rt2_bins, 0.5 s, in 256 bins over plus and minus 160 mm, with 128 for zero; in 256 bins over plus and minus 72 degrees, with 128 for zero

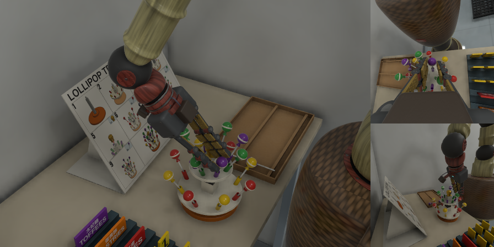R 347 154 196, -45 -39 -80, -23 92 -32, 26. Base. Camera -51 712 788, 53 -61 -59, -76 -65 0

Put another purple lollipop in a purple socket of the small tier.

0 128 128 128 128 128 128 177 128 128 128
